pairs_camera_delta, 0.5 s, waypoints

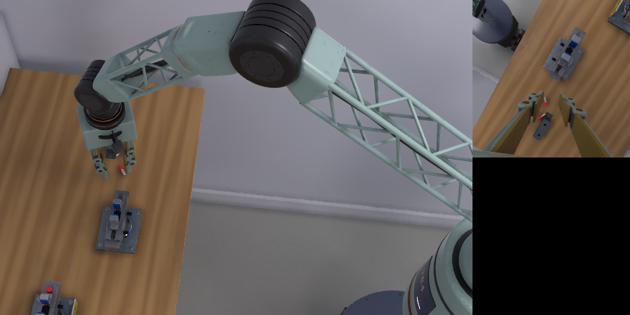R -305 21 1741, -5 50 86, -96 23 -19, 44. Base. Camera 1645, 6 -49 -87

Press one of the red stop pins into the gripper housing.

position x=-10 y=-28 z=+72 rotation rx=+1.4 ry=-7.3 rz=-11.8 | base forward=+0 left=+0 turn_left=+0.0
